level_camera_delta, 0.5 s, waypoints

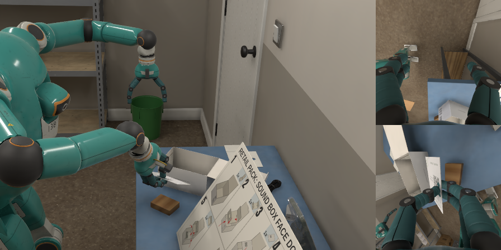R -45 716 1074, 32 81 49, -45 58 -68, 0, tips 0 -4 143, 12 6 147, -12 7 146. L -129 713 1605, 0 100 -1, 99 0 11, 118, tips 0 68 146, 12 -67 147, -12 -67 147. Base. Camera 834, 2 46 89, 100 -4 0

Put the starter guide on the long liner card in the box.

R478477536468437483500t500514493i500480489m500481490 L500500500500500500501t500500500i500500500m500500500 B500500500
